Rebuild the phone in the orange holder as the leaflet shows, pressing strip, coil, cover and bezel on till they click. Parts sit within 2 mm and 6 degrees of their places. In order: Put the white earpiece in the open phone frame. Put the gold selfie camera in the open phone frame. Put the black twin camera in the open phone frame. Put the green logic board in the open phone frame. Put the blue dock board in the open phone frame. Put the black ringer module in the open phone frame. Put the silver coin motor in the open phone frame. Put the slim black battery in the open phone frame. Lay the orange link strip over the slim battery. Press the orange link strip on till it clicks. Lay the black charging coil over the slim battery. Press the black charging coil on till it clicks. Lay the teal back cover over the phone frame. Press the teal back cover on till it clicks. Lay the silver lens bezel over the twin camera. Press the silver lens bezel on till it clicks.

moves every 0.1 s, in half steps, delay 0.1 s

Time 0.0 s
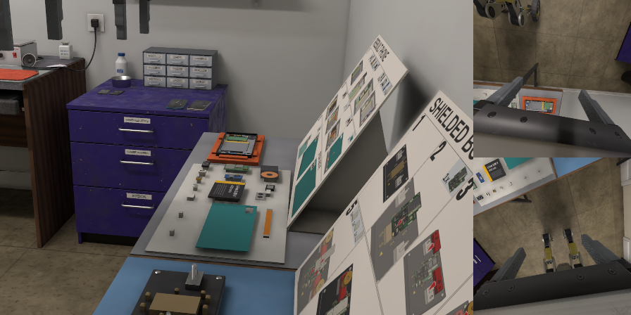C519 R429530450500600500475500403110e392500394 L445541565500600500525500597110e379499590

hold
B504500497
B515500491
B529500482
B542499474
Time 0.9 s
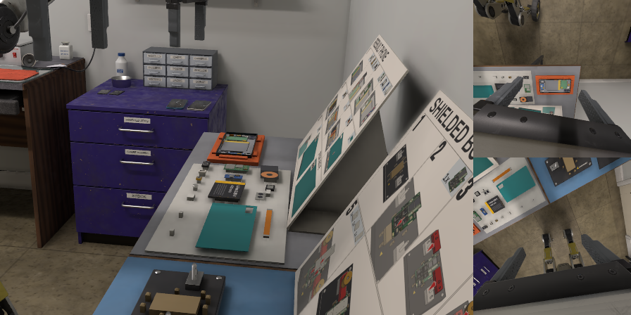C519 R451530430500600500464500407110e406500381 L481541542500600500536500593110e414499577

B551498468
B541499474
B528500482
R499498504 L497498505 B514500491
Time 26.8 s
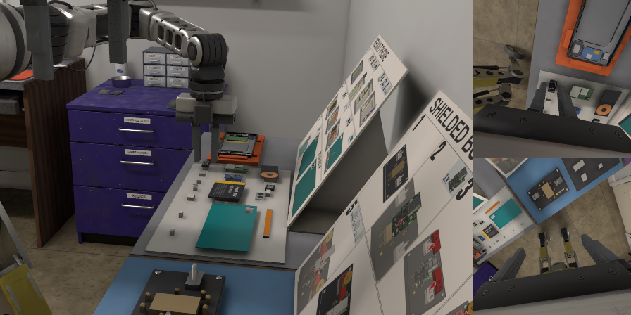C519 R459530405500600500455500411110e409495357 L489595512500600499599500488023e446531570

L500504500
hold
L500500500500500500477
hold
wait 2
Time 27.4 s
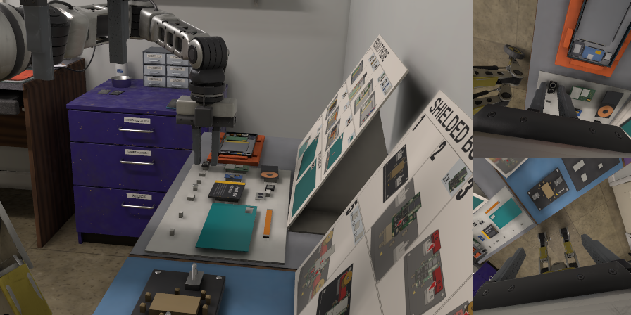C519 R459530405500600500455500411110e409495357 L489596512500600499599500488023e446531570

hold
hold
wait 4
L500486502
L505474509
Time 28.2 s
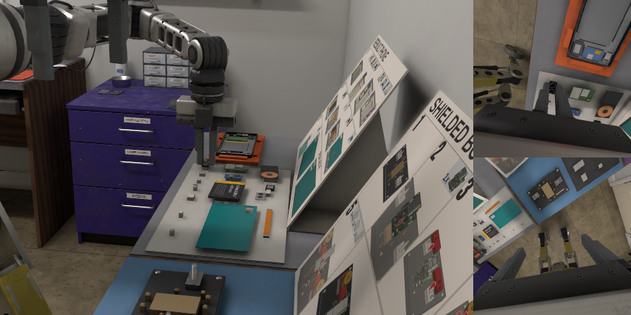C519 R459530405500600500455500411110e409495357 L489596512500600499599500488013e446531570

L519470536
L536472568
L544484583e471498512
L546496586
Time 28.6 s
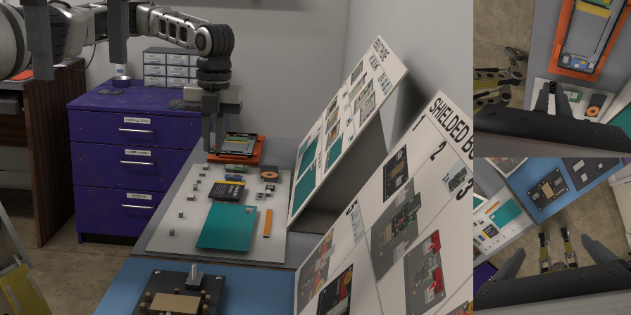C519 R459530405500600500455500411110e409495357 L493590519500600499599500488013e442530571

L547500588
L547502588
L547502588
L546502586
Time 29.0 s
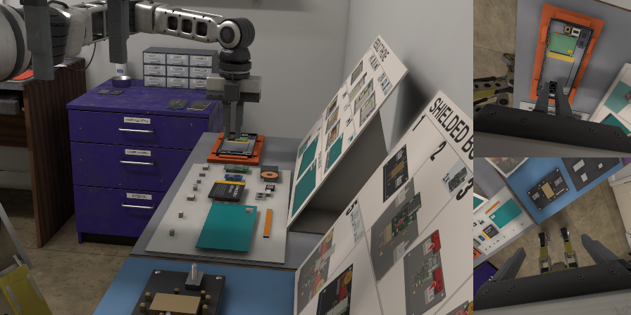C519 R459530405500600500455500411110e409495358 L503589539500600499599500488013e439529572

L541508579
L533518566
L522520543
L513516522
